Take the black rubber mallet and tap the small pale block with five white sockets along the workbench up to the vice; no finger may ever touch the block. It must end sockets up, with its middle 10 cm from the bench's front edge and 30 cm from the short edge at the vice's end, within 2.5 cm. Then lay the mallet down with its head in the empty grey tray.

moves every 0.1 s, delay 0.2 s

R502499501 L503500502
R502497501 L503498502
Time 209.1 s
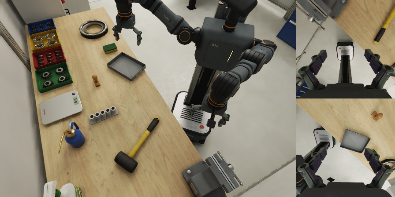C555 R475643437500600500405500532106e500621506 L560661334500600500405500532106e612632390

R502493501e500493499 L503493502e500495500
R501486501e500487499 L503487502e500488500
R501479501e499480499 L503479502e500480500
R502472501e501472498 L502472502e500476499
R502465501e503464498 L502466502e500473499
R502463501e504461498 L502464502e500470500
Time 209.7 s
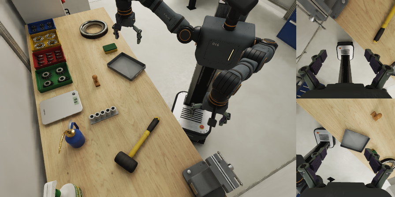C555 R475640437500600500405500532106e500618506 L560658334500600500405500532106e612629390

R502463501e504463498 L503464502e500469500
R502466501e501467498 L503467502e500469500
R501468501e500469499 L502468501e500470500
R501468501e500468499 L502468501e500469500
R501468501e500469499 L502469501e500469500
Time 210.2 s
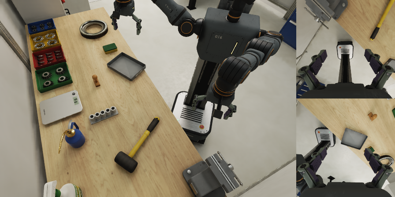C555 R475627437500600500405500532106e501604506 L560645334500600499405500532106e612617390

R502467501e501467499 L503468502e500469500
R502467501e501467499 L503467502e500469500
R502467501e500467499 L503467502e500469500
R502467501e500468498 L502468502e500469500
R502469501e500469499 L502469502e500470500
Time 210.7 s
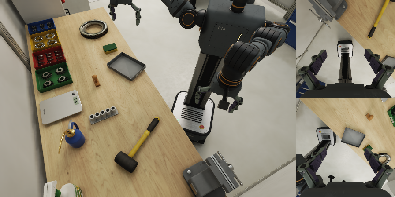C555 R475614437500600500405500532106e501592506 L560632334500600500405500532106e612604390

R502469501e499470499 L502470501e500470500
R502472501e497473499 L502472501e500470500
R502476501e495478500 L503477501e500472500
R502484501e496485499 L503484502e500480500
hold
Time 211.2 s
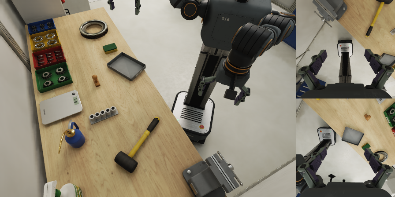C555 R475602437500600500405500532106e501580506 L560620334500600500405500532106e612592390

hold
hold
hold
R502498501
hold
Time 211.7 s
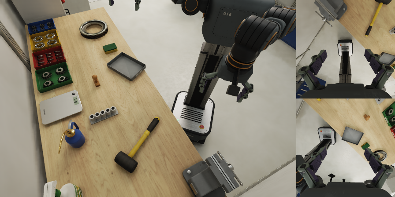C555 R475599437500600500405500532106e500577506 L560616334500600500405500532106e612587390

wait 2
R499500500
R495503498498501501500
R490507494496502501500
R483512490494503502500
R476517486493504503500
R470523482491506503500
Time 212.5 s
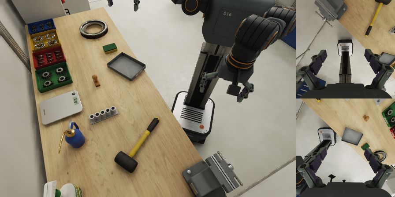C555 R473599436500600499406500533106e499578506 L560616334500600500405500532106e612587390

R465528478490507504500
R461534473488508504500
R458539468487509504500
R456545463486510504500
R455551459486512505500e480557476
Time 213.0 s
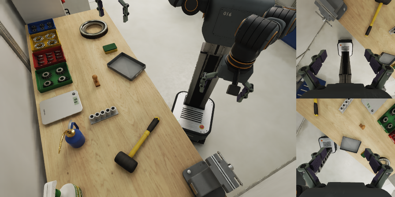C555 R461609428496599487408502540106e492589503 L560616334500600500405500532106e612587390

R456557455485512505500e483565472
R459563450485513505500e487570467
R464568446485513505500
R470572442486514505500
R478575439487514504500
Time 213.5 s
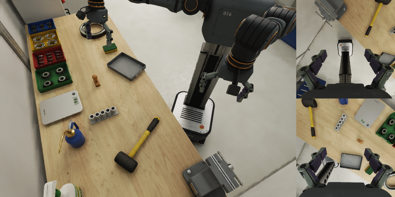C555 R443629412489595470415507552106e484612493 L560616334500600500405500532106e612587390

R487577435488513504500
R498578433489512504500
R508576431490510505500
R519572430491509506500
R529566430492506507500
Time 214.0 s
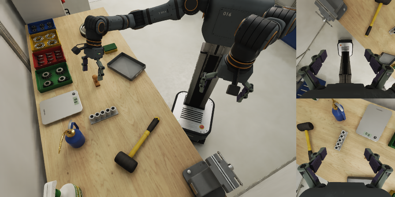C555 R434659388479588457425514565106e487640476 L559616334500600500405500532106e612587390

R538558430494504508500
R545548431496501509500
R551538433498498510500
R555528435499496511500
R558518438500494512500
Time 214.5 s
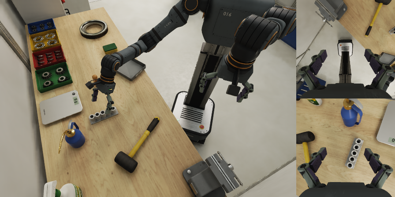C555 R444686360469582451429514569106e502661456 L560616334500600500405500532106e612587390

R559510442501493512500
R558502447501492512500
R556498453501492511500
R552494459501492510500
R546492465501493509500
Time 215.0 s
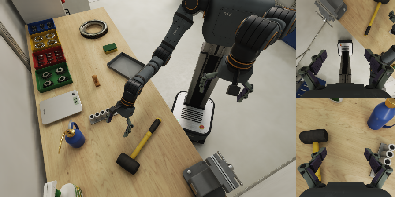C555 R465694336461577449423503564106e522668437 L560616334500600500405500532106e612587390

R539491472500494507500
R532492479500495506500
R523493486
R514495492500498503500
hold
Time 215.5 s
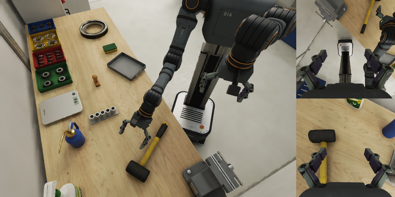C555 R483692323457573446418493556106e535668428 L560616334500600500405500532106e612587391

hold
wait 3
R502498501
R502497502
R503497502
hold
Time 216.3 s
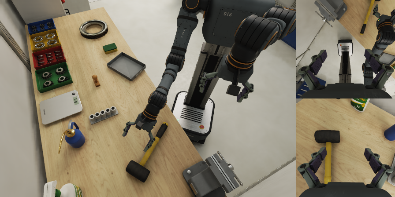C555 R486692320456572446417491555106e538667427 L560616334500600500405500532106e612587390

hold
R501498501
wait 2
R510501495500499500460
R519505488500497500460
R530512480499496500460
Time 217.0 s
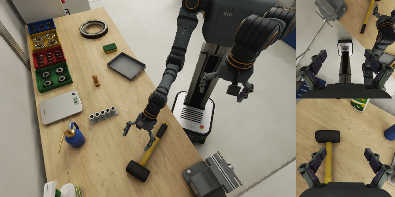C555 R486691321456572446417491555106e538668427 L560616334500600500405500532106e612587390

R534519476499495500460
R531527479499496500460
R524532484500497500467
R514533492
R508532497
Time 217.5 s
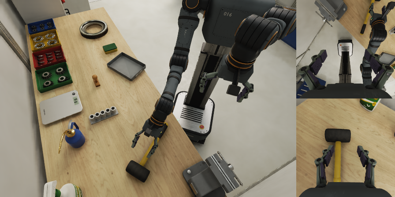C555 R496697313459572443414491551063e543666423 L560616334500600500405500532106e612587390

R504527500
R502522501
R502514502
hold
hold
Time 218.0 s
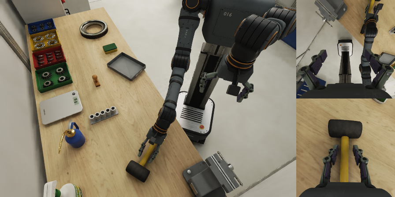C555 R499709311460572443414491550045e545665422 L560616334500600500405500532106e612587390

hold
hold
R501498501500500500490
hold
hold
hold
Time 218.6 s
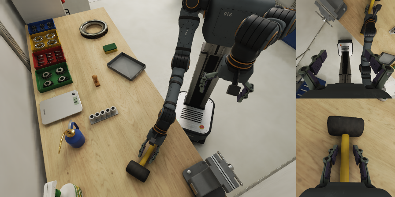C555 R499711311460572443414491550045e544665422 L560616334500600500405500532106e612587390

hold
hold
R501498501500500500465
hold
hold
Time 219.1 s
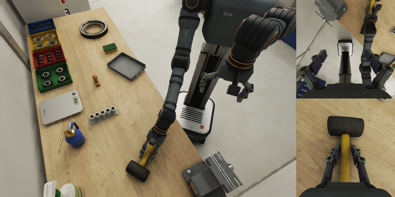C555 R499711311460572443414491550035e544665422 L560616334500600500405500532106e612587390

hold
R501497502
R501487502
R500473502501500499500
R497455505502501499500
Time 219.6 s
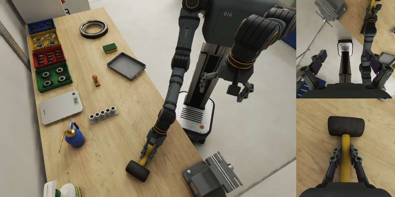C555 R499711311460572443414491550023e544665422 L560616334500600500405500532106e612587390

R493443510503502498500
R484438522505503498500
R475441532507504497500
R466449542509504497500
R459458548510505497500
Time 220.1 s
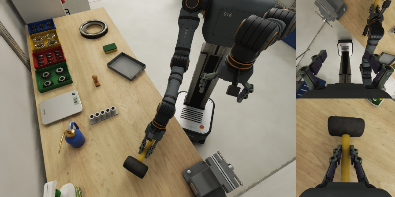C555 R497697314461576447414492551023e543664422 L560616333500600500405500532106e612587390

R456465553511505497500
R454469555510505496500
R454472556510505496500
R453475557510505496500
R452479558510505495500
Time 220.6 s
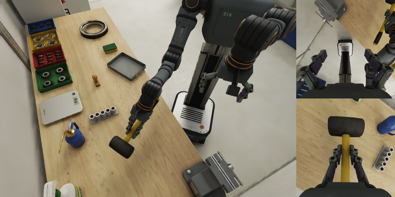C555 R481682331463584461417489554023e531662425 L559616334500600500405500532106e612587390

R452482558509505495500
R451486559509505494500
R451490559508505494500
R451495559508505494500
R452499559507504494500
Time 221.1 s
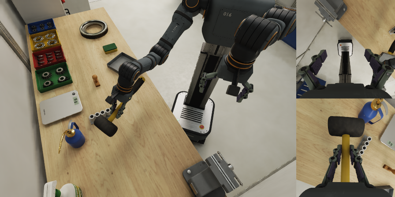C555 R462675353468591475419488557023e514658433 L559616334500600500405500532106e612587390

R453503559506504494500
R454507558506504494500
R456510555505504495500
R459512551504503495500
R464513545503503496500
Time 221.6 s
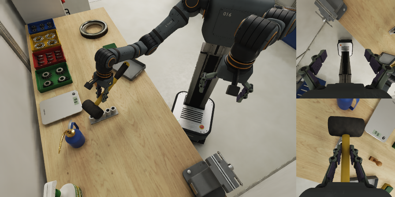C555 R442676375476596486421490560023e500652446 L559616334500600500405500532106e612587390

R468513540503503496500
R474514534502502497500
R480513527502502498500
R489509518501501499500
hold
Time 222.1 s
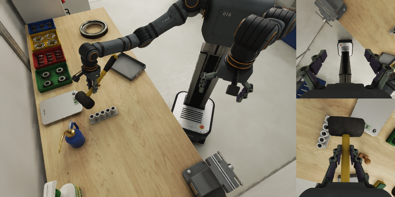C555 R426683392484598491423492563023e493646453 L559616334500600500405500532106e612587390

hold
R502497502
hold
hold
R502503501499499501500
R503509502499498501500
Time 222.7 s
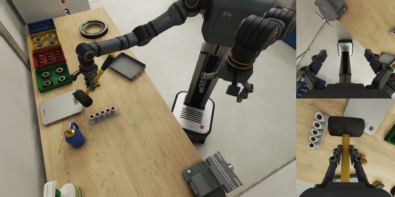C555 R423686396485599493423493563023e492645454 L559616333500600500405500532106e612587390

R503514502499497501500
R503513502
R502508502500498500500
R507505496
R529509465
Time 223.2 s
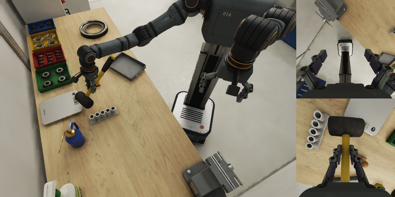C555 R423690397485598492421493562023e493647455 L559616334500600500405500532106e612587390

R551515436
R551513436
R534505459499498501500
R504493498499493500500
R484485526498489500500
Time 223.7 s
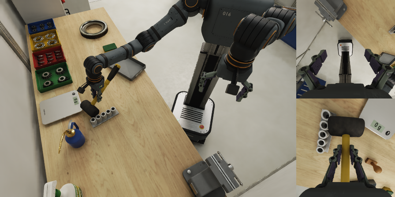C555 R433696383485599493421492561023e499650445 L559616334500600500405500532106e612587390

R480484532499490500500
R492489519
R526500486
R554508460
R555509458
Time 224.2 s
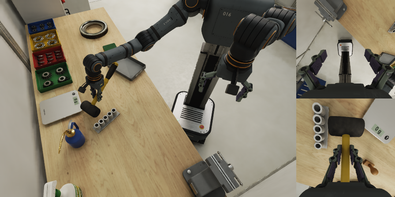C555 R431694386486599490415493552023e497649449 L559616334500600500405500532106e612587390

R535505475499499500500
R501500500499497500500
R477497517499495500500
R473496520499495500500
R488496509
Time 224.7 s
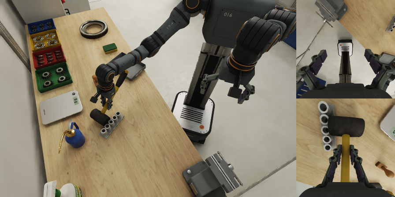C555 R446697375485599491415492551023e503655444 L560617333500600500405500532106e612587390

R525496484
R555496463
R556496463
R535496478
R500497500499497500500
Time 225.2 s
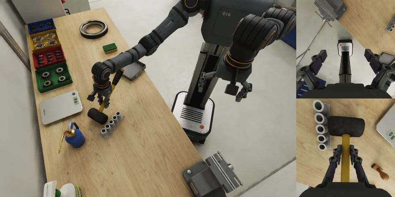C555 R444697375486598490412493548023e503655444 L559616334500600500405500532106e612587390

R474497516499495499500
R471497518
hold
hold
hold
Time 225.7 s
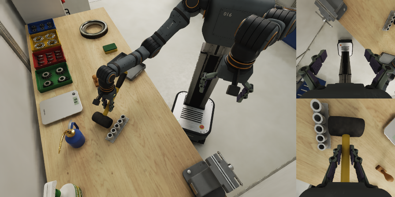C555 R447697372488599489411494544023e504654442 L559616334500600500405500532106e612587390

R503496501
R502497502
hold
hold
hold
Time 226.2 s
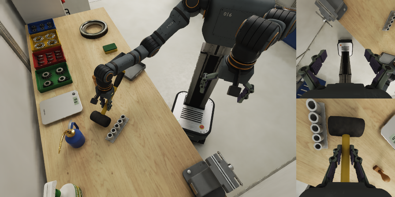C555 R445697373487599489410493544023e503654442 L560616333500600500405500532106e612587390

R502496502
hold
hold
R501497502
hold
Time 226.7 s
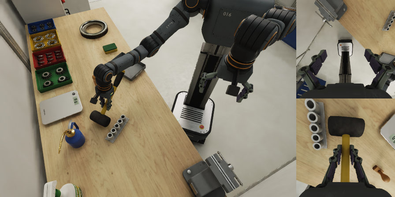C555 R445697373487599489410493544023e503654443 L559616333500600500405500532106e612587390

hold
hold
R496496494499492501500
R491496489500485501500
R491496489500485501500
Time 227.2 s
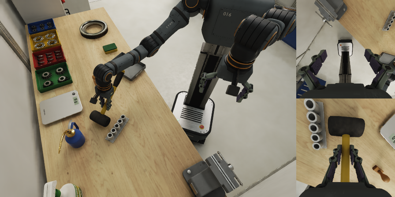C555 R445697373487599489410493544023e503654443 L559616334500600500405500532106e612588390

R500496491500490502500
R533496483
R562496474
R562496476
R541497487
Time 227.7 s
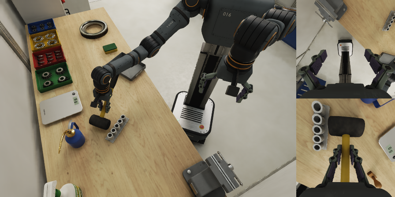C555 R446697368488598488405492530023e504651438 L559616333500600500405500532106e612588390

R509497507499502499500
R488498523499504499500
R482498525
R494498516
R529496494
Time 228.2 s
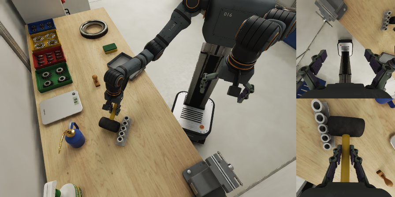C555 R456697367487598488406492532023e508658440 L560616333500600500405500532106e612588390

R561496477
R561496475
R540497485
R504497500
R479498512
